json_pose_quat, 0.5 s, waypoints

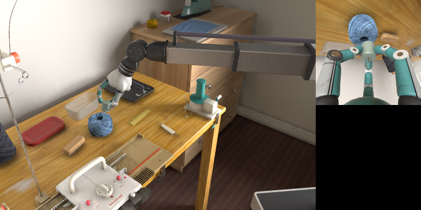R 1007 -205 901, 52 3 -86, 59 71 38, 29, tips 0 -22 146, 20 11 146, -20 12 146. Camera 900 725 1504, -8 -83 -56, -100 10 0
{"arm": {"position": [1.007, -0.205, 0.901], "rotation": [0.243, 0.363, 0.892, 0.116], "gripper": 0.029, "thumb": [0.000, -0.022, 0.146], "index": [0.020, 0.011, 0.146], "middle": [-0.020, 0.012, 0.146]}}

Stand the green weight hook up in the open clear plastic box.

{"arm": {"position": [1.135, -0.359, 0.935], "rotation": [0.329, 0.395, 0.838, 0.184], "gripper": 0.014, "thumb": [0.000, 0.000, 0.135], "index": [-0.005, -0.003, 0.130], "middle": [0.005, -0.004, 0.131]}}
